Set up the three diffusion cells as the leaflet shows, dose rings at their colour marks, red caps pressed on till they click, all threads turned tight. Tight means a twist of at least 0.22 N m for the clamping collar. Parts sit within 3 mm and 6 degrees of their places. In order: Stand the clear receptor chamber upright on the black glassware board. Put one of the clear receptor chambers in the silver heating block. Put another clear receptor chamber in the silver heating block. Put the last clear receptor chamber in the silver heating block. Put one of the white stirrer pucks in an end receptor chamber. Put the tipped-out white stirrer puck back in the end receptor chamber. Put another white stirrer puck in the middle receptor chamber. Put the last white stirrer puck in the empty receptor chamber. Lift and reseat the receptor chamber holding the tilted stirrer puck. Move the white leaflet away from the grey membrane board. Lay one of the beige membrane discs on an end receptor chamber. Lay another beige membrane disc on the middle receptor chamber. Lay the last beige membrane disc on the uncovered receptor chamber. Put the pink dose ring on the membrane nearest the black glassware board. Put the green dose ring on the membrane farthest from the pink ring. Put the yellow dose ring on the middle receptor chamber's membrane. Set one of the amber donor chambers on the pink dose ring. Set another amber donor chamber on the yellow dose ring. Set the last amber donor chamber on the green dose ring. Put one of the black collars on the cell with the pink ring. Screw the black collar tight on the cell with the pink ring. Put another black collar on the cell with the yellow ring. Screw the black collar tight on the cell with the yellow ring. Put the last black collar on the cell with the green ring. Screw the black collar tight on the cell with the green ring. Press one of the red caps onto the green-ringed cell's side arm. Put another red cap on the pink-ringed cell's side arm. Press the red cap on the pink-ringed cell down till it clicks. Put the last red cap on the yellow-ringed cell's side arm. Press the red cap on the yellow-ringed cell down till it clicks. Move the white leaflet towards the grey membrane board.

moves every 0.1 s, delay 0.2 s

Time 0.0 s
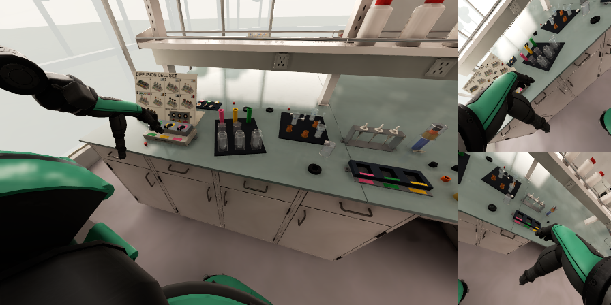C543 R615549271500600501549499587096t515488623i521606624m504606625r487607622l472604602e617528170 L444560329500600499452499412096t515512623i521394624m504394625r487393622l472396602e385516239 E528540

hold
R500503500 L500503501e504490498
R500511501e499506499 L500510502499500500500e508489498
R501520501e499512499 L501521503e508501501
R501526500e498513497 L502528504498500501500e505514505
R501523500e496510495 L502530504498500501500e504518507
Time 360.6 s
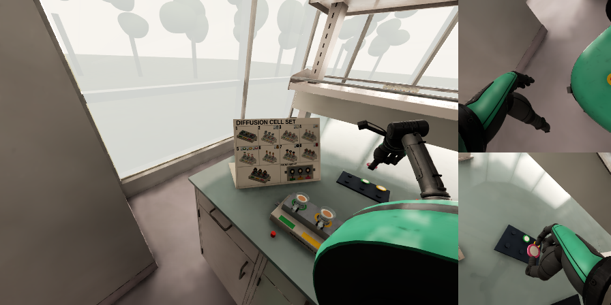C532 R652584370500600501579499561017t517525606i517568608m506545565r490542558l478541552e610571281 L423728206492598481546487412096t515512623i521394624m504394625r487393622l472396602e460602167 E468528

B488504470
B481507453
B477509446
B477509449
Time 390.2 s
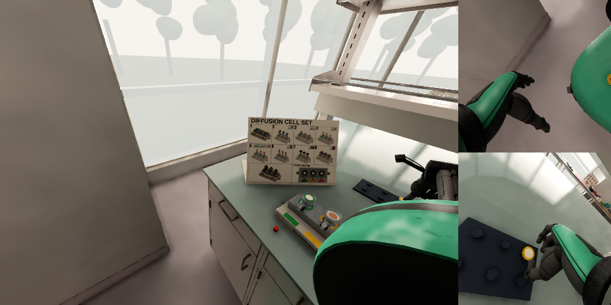C533 R693612354500600500590500544026t517518606i516575607m506544574r490541566l478539559e610566284 L424728205493598481546486412096t515512623i521394624m504394625r487393622l472396602e461602166 E468528

R500507500
R500504500
hold
hold
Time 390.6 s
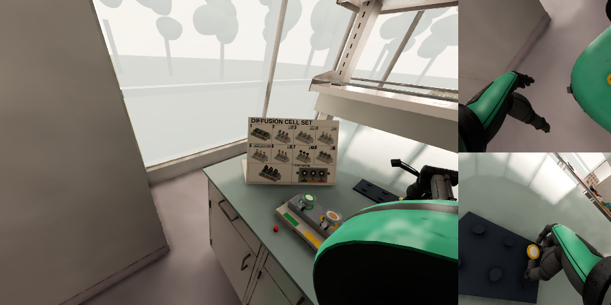C533 R693617354500600500590500544026t517518606i516575607m506544574r490541566l478539559e609567285 L424728205493598481546486412096t515512623i521394624m504394625r487393622l472396602e461602166 E468528

hold
Rt500504500i501495500
hold
Rt500504500i500495500
Ri500495500
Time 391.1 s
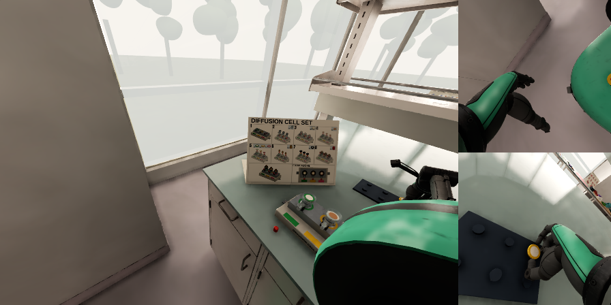C533 R693617354500600500590500544021t517521606i517571607m506544574r490541566l478539559e609567285 L424728205493598481546486412096t515512623i521394624m504394625r487393622l472396602e461602166 E468528

hold
Rt501503500i501495500
Rt500501500i500499500
Rt500503499i500497499m500500497r500500497l501500498
R500497500
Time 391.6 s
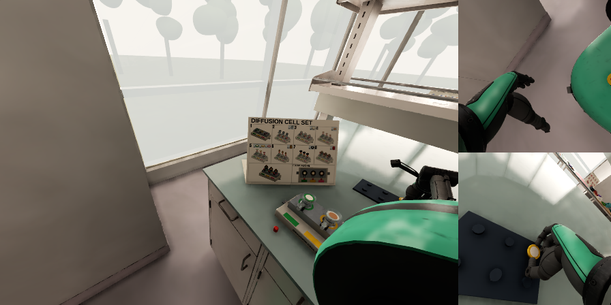C533 R693617354500600500590500544017t517523607i517567608m506544574r490541566l478539559e610567285 L424728205493598481546486412096t515512623i521394624m504394625r487393622l472396602e461602166 E468528

R500492500t500504498i501495498m500500497r500500497l501500497
R499489500499498500500m500500497r500500497
R497490499499493500500m500500497l500500498
R491494498500487500500t500503499m500500497r500500497l500500498
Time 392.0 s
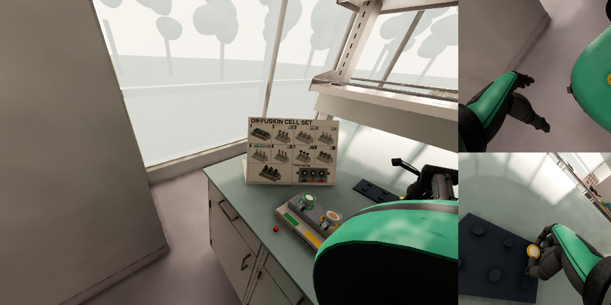C533 R693615354500600500590500544017t517524607i517568608m506544570r490541562l479539556e610566284 L424728205493598481546486412096t515512623i521394624m504394625r487393622l472396602e461602166 E468528

R483497495500483500500e500519477
R473499493500481500500m500500497r499501498l500501498
R465501490500479500500
R457502488500479501500
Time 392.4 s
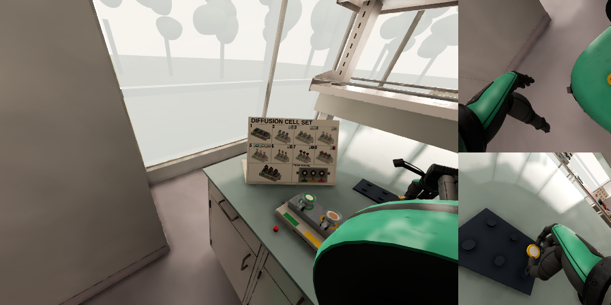C533 R688613353501600499580500560016t517524607i517568608m506544567r491540559l479539554e610570279 L424728205493598481546486412096t515512623i521394624m504394625r487393622l472396602e461602165 E468528

R451502486500479501500m500501499r500501499l500501499
R447501486500479501500
R444500485500479501500
R442498484500479502500
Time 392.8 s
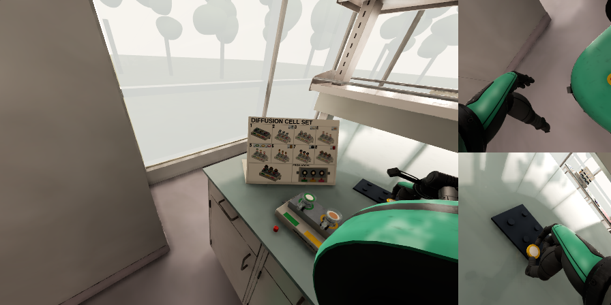C533 R670613348501600500559500581017t518524607i517568608m506544564r490542558l478541552e606583266 L424728205493598481546486412096t515512623i521394624m504394625r487393622l472396602e461602165 E468528

R442496483500480502500
R442494483500480501500
R443491483499480501500
R444488483499479502500
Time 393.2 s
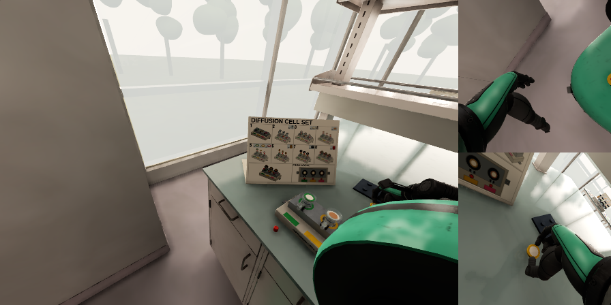C533 R647612341501600500534499594017t518524607i517568608m506545564r490542558l478541552e599591253 L424728205493598481546486412096t515512623i521394624m504394625r487393622l472396602e461602165 E468528

R445484483499479502500
R447482483500479502500
R450479483500479501500
R454478484499479501500
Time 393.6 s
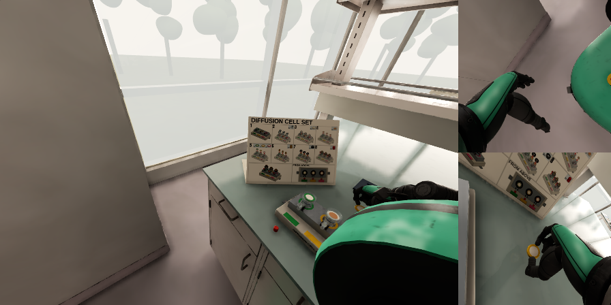C533 R624607334501600500505500600017t518524607i517568608m506545564r490542558l478541552e593594243 L424728205493598481546486412096t515512623i521394624m504394625r487393622l472396602e461602165 E468528

R457476486499479501500
R461477487499479502500
R465477487499479502500
R469479488499479501500
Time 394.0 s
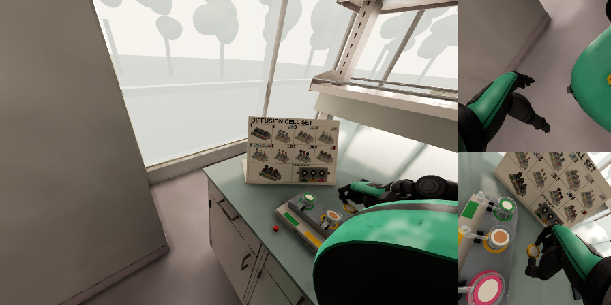C533 R606598328501600500476500597017t518524607i517568608m506545564r490542558l478541552e593593238 L424728205493598481546486412096t515512623i521394624m504394625r487393622l472396602e461602165 E468528

R472481490500479501500e511491503
R476487492500482501500t499503498e515486498
R483492494499486501500e514486496
R489497497499490501500
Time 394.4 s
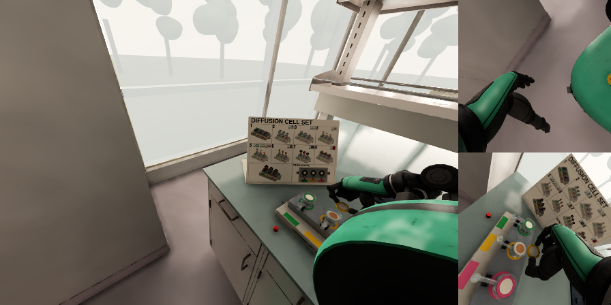C533 R592589323501600500446500584017t517524607i517568608m506545564r490542558l478541552e597590238 L424728205493598481546486412096t515512623i521394624m504394625r487393622l472396602e461602165 E468528

R494498499500494501500
R497500500500497501500
hold
hold
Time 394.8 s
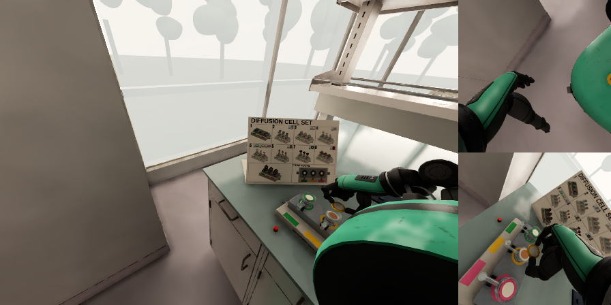C533 R589588322501600500438501579017t517524607i517568608m506545564r490542558l478541552e599588238 L424728205493598481546486412096t515512623i521394624m504394625r487393622l472396602e461602165 E468528

hold
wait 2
R501505499498500504500
R501511497496500508500
R501514498497500507500
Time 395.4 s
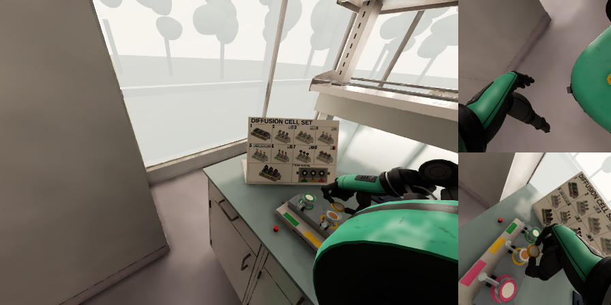C533 R589589322500600499438500578017t517524607i517568608m506545564r490542558l478541552e599588238 L424728205493598481546486412096t515512623i521394624m504394625r487393622l472396602e461602165 E468528

R501513499
R500509500499500501500
R500505500
R500502500500500500500
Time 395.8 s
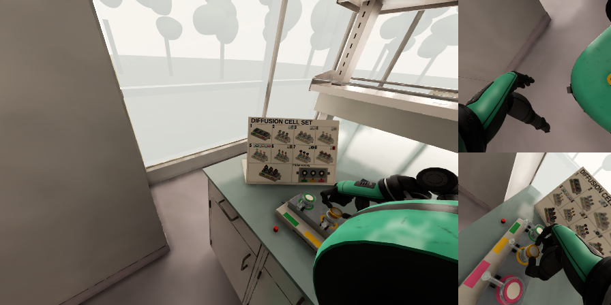C533 R589594321492600496438498578017t517524607i517568608m506545564r490542558l478541552e597589237 L424728205493598481546486412096t515512623i521394624m504394625r487393622l472396602e461602165 E468528

hold
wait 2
Rt499502499i500497499
Rt500500499i500499500
Rt500499500i500501500
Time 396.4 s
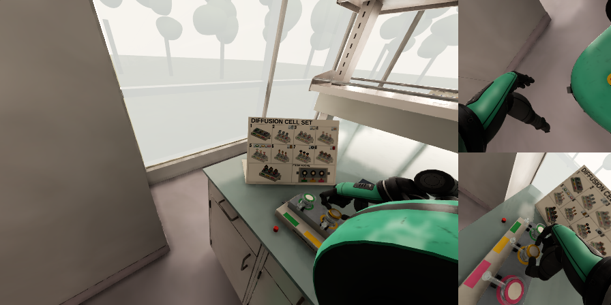C533 R589595321491600495438498578017t517524607i517568608m506545564r490542558l478541552e597589236 L424728205493598481546486412096t515512623i521394624m504394625r487393622l472396602e461602165 E468528

Rt500498500i500502500
Rt500497501i500503500
Rt499495500i499506500m500499504r500500502l501498502
Rt499497499m500500506l501498503
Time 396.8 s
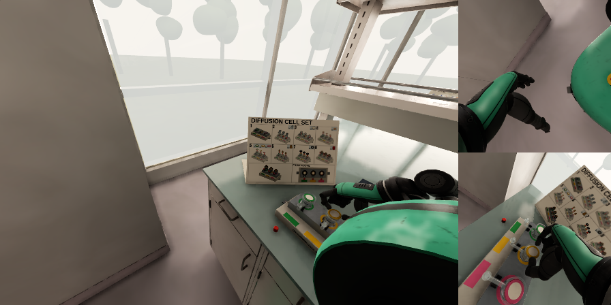C533 R589595321491600495438498578019t517523607i517569608m506545564r490542558l478541552e597589236 L424728205493598481546486412096t515512623i521394624m504394625r487393622l472396602e461602165 E468528

Rm500500506r500499506l501498503
Rm500500505l500500505
Ri500500499m500499504r500499504l500501503
R500496500r500500502l500500503
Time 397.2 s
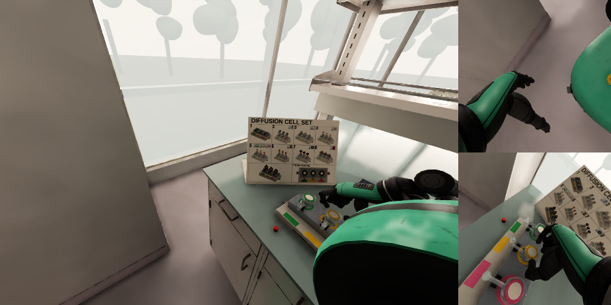C533 R589595321491600495438498578025t516519606i516574608m506544571r490541562l479539556e597589236 L424728205493598481546486412096t515512623i521394624m504394625r487393622l472396602e461602165 E468528

R500490500r500500502
R500484500e509493503
R500481500e515486500
R500484500e514486498
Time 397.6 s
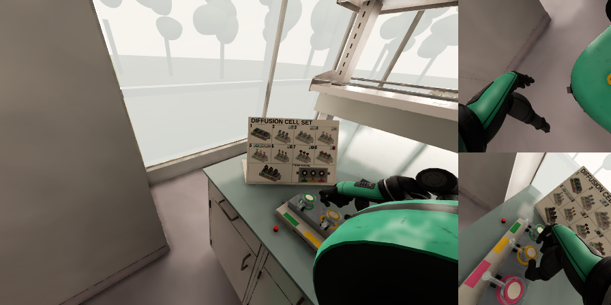C533 R589593321491600496438498578024t516519606i516574607m506543574r490541565l479539559e598589237 L424728205493598481546486412096t515512623i521394624m504394625r487393622l472396602e461602165 E468528

R500491500
hold
R500499500
hold
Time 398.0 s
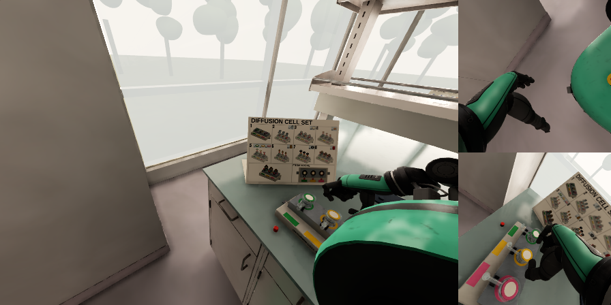C533 R589587321492600496438498578025t516519606i516574607m506543574r490541566l479539559e602584237 L424728205493598481546486412096t515512623i521394624m504394625r487393622l472396602e461602166 E468528

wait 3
Rt500500501i500501502m500500501
Rt501495509i500508511m499501512
Rt502486516i501519517m498510532
Rt498475515i505525513m499539546
Rt499475507m501559535
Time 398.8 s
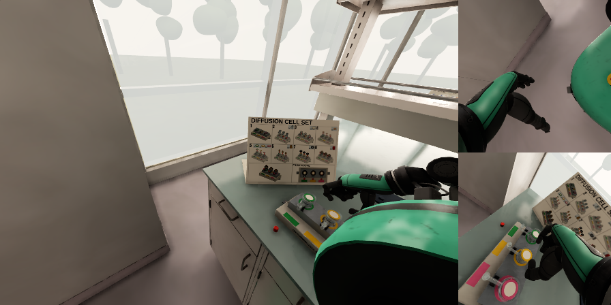C533 R589587321491600495438498578031t517516612i516581616m506543583r490541566l479539559e602584237 L424728205493598481546486412096t515512623i521394624m504394625r487393622l472396602e461602165 E468528

Rt499485501i506507501m502543516
Rt500494499i504504499m501524501
Rt499498499i502503499m500510499
hold
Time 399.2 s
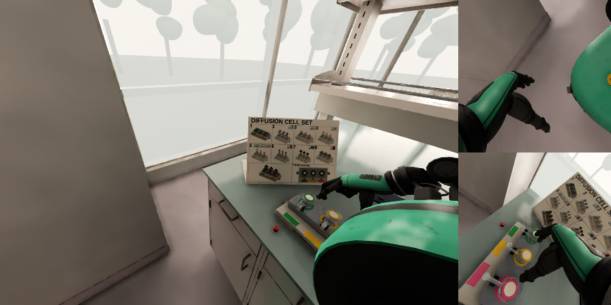C533 R589587321491600495438498578096t516489624i523603625m506598626r490541566l479539559e602584237 L424728205493598481546486412096t515512623i521394624m504394625r487393622l472396602e461602165 E468528

Rm500503500
hold
hold
hold
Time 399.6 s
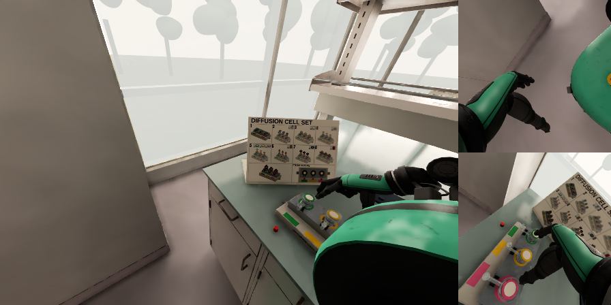C533 R589587321491600495438498578096t515488623i524604625m506606625r490541566l479539559e602584237 L424728205493598481546486412096t515512623i521394624m504394625r487393622l472396602e461602165 E468528

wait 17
R500497497500503499500t500504501i500499500m500498500
R502495493501506498500t500513502i500493501m500492501
R511496490501508498500t500517501i500489500m500487500
R520499490501509498500t500514501m500488500
R520497494501508498500t500512500i500496498m500489500
R515492498501506498500t500513500i500494499m500488500
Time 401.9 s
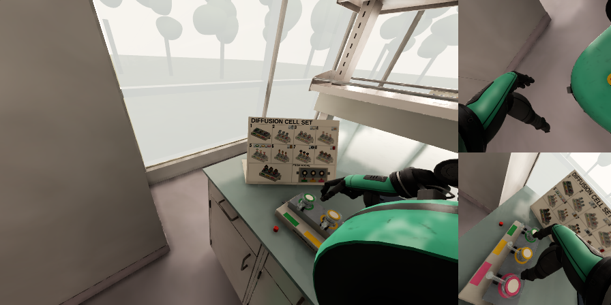C533 R591586319493600497444499583082t515500624i523595627m506598625r490541566l479539559e601585234 L424728205493598481546486412096t515512623i521394624m504394625r487393622l472396602e461602165 E468528

R508493500t500512500i500489500m500488500
Rt500504500i500488500m500488500
R500499500500501500500t500502500i500489500m500495500
Rt500502500i500495500m500496500
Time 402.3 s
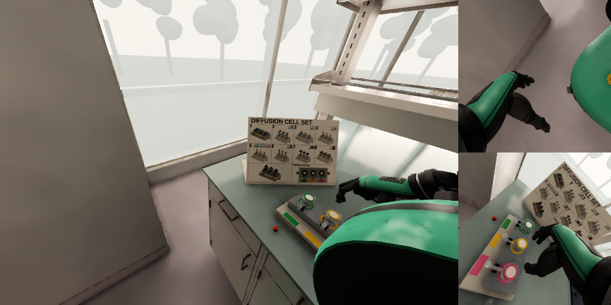C533 R597584317495600499451499587050t515517625i523583625m506581625r490541566l479539559e601584232 L424728205493598481546486412096t515512623i521394624m504394625r487393622l472396602e461602165 E468528

Rt500499500i501500500m500499500
Rt500501500i500498500m500498500 B500500499
Rt500502500 B498501492
Rt500507499i500495499m500497499r500500497l500501498 B496503482
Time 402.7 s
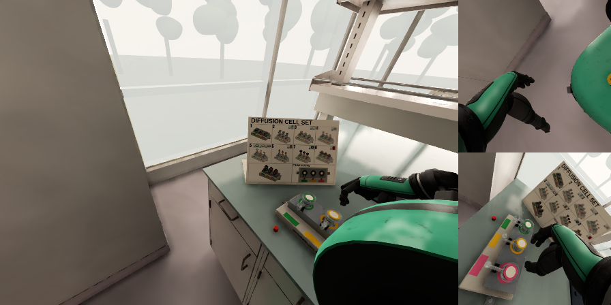C533 R597583317495600499452499588043t515518625i524576625m506576625r490541566l479539559e601584232 L424728205493598481546486412096t515512623i521394624m504394625r487393622l472396602e461602165 E468528

Rt500501500i500499500m500499500r500499500l501500500 B495504479
Ri500501500l500500501 B497503486
Rr500500501 B498501486
B498501474
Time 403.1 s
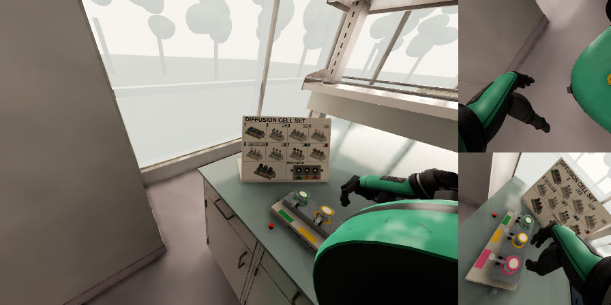C533 R597583317495600499452499588036t515522624i524573625m506573625r490540565l479539558e600584232 L424728205493598481546486412096t515512623i521394624m504394625r487393622l472396602e461602165 E468528

B497502460
B496503457
B497502467
B498501482
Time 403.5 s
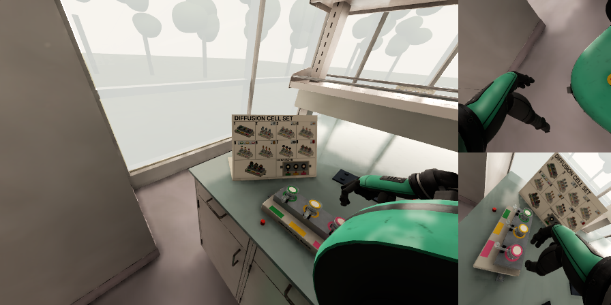C533 R597584317495600499452499588040t515520625i523574625m506574625r490540566l478539560e601584230 L424728204493598480546486412096t515512623i521394624m504394625r487393622l472396602e460602165 E468528

B499501483
B498501470
B498501454
B497502446
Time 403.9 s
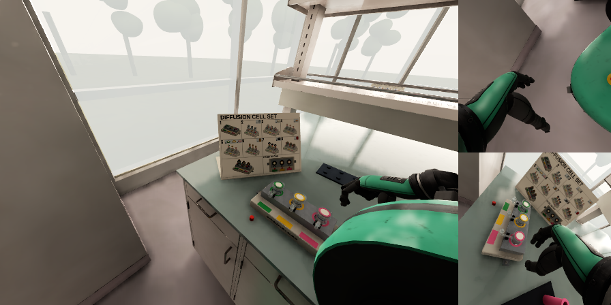C533 R597583317495600499452499588040t515520625i523574625m506574625r490540566l478539560e601584232 L424728205493598481546486412096t515512623i521394624m504394625r487393622l472396602e461602165 E468528

B497502446
B497501457
B498501475
B499501485
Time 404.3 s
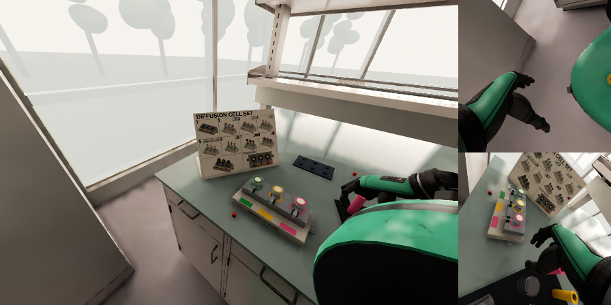C533 R597583318495600499452499588040t515520625i523574625m506574625r490540566l478539560e601584231 L424728205493598481546486412096t515512623i521394624m504394625r487393622l472396602e460602166 E468528

B499500479
B499500463
B498501448
B497501439
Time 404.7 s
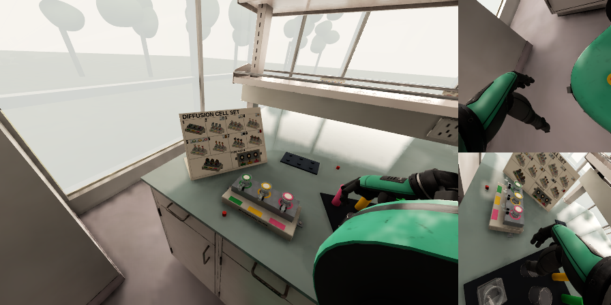C533 R597583317495600499452499588040t515520625i523574625m506574625r490540566l478539560e601584230 L424728205493598481546486412096t515512623i521394624m504394625r487393622l472396602e460602166 E468528

B497501437
B497501443
B498501455
B499500472
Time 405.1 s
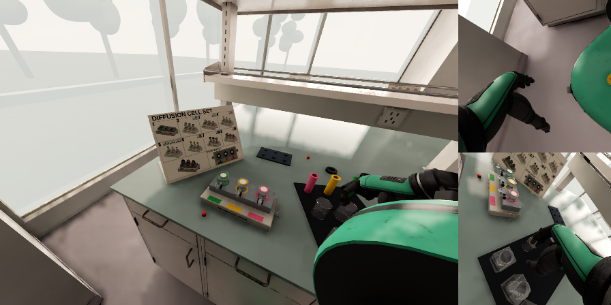C533 R597583318495600499452499588040t515520625i523574625m506574625r490540566l478539560e601584231 L424728205493598481546486412096t515512623i521394624m504394625r487393622l472396602e460602166 E468528

B500500485
B499500483
B498500469
B498500453
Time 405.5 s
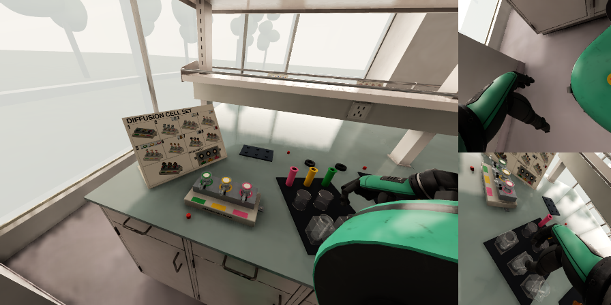C533 R597583317495600499452498588040t515520625i523574625m506574625r490540566l478539560e601584232 L424728205493598481546486412096t515512623i521394624m504394625r487393622l472396602e461602166 E468528

B498500440
B498500433
B497500431
B497500435
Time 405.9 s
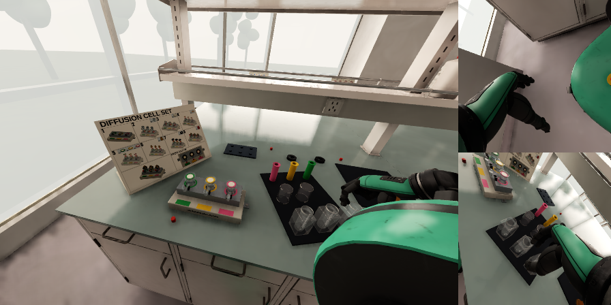C533 R597583317495600499452499588040t515520625i523574625m506574625r490540566l478539560e601584230 L424728205493598481546486412096t515512623i521394624m504394625r487393622l472396602e460602167 E468528

B498500444
B499500458
B499500476
hold
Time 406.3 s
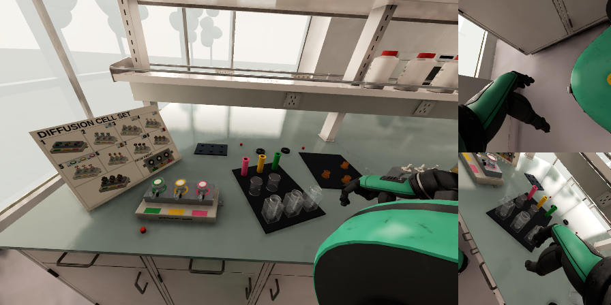C533 R597583318495600499452498588040t515520625i523574625m506574625r490540566l478539560e600584231 L424728205493598481546486412096t515512623i521394624m504394625r487393622l472396602e460602166 E468528

hold
R500500500
hold
hold
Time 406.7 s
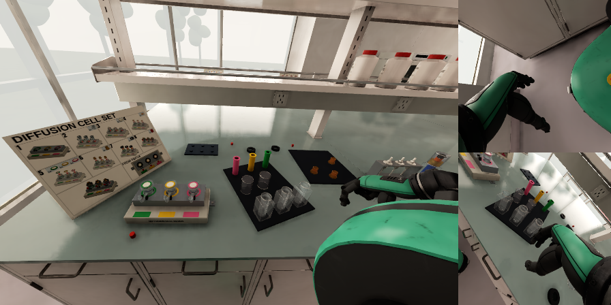C533 R597583317495600499452499588040t515520625i523574625m506574625r490540566l478539560e600584232 L424728205493598481546486412096t515512623i521394624m504394625r487393622l472396602e461602165 E468528

R501499503500505500500
R503500509500510500500
R506510523500514499500
R509520536500517499500
R511526545500517499500
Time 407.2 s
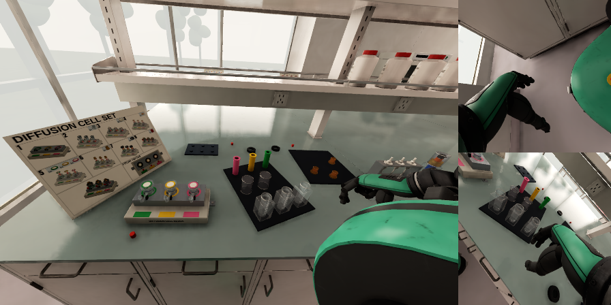C533 R599585322495600499463499593040t515520625i523574625m506574625r490540566l478539560e601585234 L424728205493598481546486412096t515512623i521394624m504394625r487393622l472396602e461602166 E468528

R513527549501515499500
R513526551501514498500
R513523552501513498500
R514519553501513499500
